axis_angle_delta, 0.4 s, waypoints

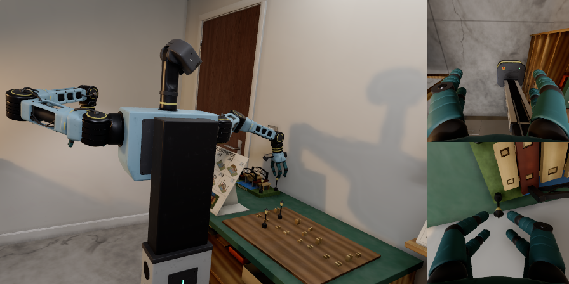R 248 -788 122, -6 -24 -97, 97 -25 1, 29, tips 19 -22 131, 19 23 131, -19 23 131, -19 -23 131. L 449 207 280, 0 0 -100, 0 -100 0, 112, tips 19 66 131, 19 -66 131, -19 -66 131, -19 66 131. Base. Camera -912 398 567, 84 -52 -18, -51 -85 9

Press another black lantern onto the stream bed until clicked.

right position: 1.3 7.0 8.3; rotation: 0.24 0.01 0.97 6.8; gripper: 2.9; thumb: 0.0 -0.1 0.1; index: 0.0 0.0 0.0; ring: 0.0 0.0 0.0
left position: 0.0 0.0 0.0
base: 0.0 0.0 0.0
